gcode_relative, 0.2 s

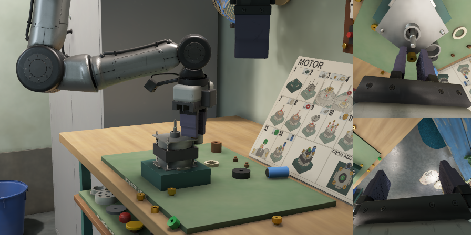R 419 -300 361, 0 0 -100, 0 -100 0, 94. L 313 185 133, 0 0 -100, 41 91 0, 23. Base. Camera 400 -1014 418, -10 97 -21, 99 10 0

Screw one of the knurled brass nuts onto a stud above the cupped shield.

T2 G91 G1 X-0.3 Y0.0 Z0.4 A0.0 B-0.2 C-6.7 S8.8
